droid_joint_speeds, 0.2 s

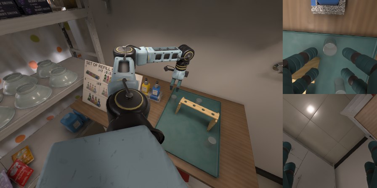R joints 123 31 -108 71 -63 99 128, 537 -188 354, 0 0 -100, 0 100 0, 112, tips 19 -66 131, 19 66 131, -19 66 131, -19 -66 131. L joints 83 91 -86 90 -90 87 51, 397 548 145, -1 0 -100, 61 80 0, 36, tips 19 26 131, 19 -26 131, -19 -26 131, -19 26 131. Torso joints 718. Base. Head 77 45. Camera 72 81 601, 15 69 -70, 98 -22 0

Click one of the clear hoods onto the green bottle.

[0.00, 0.00, 0.00, 0.00, 0.00, 0.00, 0.00, 0.00, 0.000, 0.000, 0.000, 0.000, 0.000, 0.000, 0.000, 0.000, 0.000, 0.000, 0.000, 0.000, -0.22, -0.14, -0.14, -0.08, 0.00, -0.36, -0.13, 0.68, 0.000, 0.000, 0.000, 0.000, 0.000, 0.000, 0.000, 0.000, 0.000, 0.000, 0.000, 0.000, 0.000, 0.000, 0.000, 0.00, 0.00, 0.00]
